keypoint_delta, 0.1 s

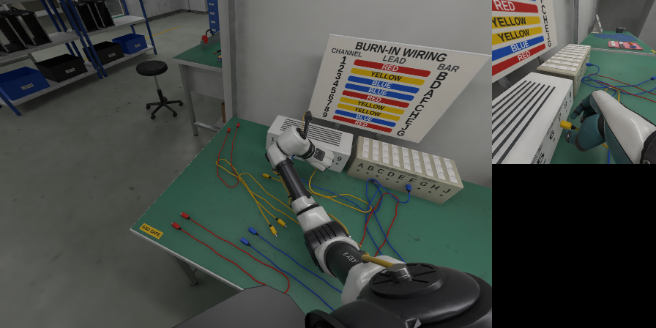R 295 550 549, 23 82 53, 91 1 -42, 12, tips 15 28 124, 15 66 126, 7 44 74, -10 40 66, -21 39 59. Base. Head -25 44. Camera 1435, 1 73 69, 100 -2 0

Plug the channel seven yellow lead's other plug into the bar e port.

R496474485469504496481507500t500500500i500501500m500500499r500501499l500500500 B500500500 E501500
